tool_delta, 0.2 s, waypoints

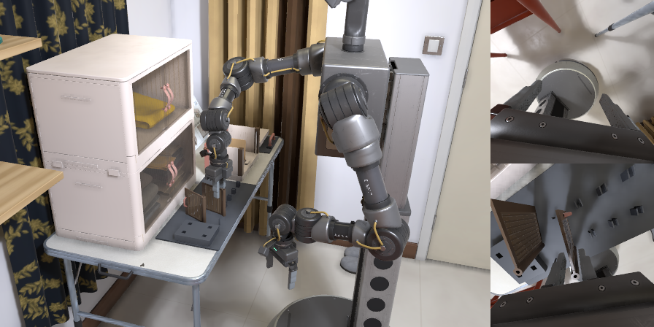R -82 906 1596, 0 100 0, 54 0 84, 25. L 127 1015 1267, 0 100 1, -52 -1 86, 110. Base. Camera 1006, 1 44 90, 100 -2 0

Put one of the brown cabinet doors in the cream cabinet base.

R500500500500500500475 L500500500 B500500500
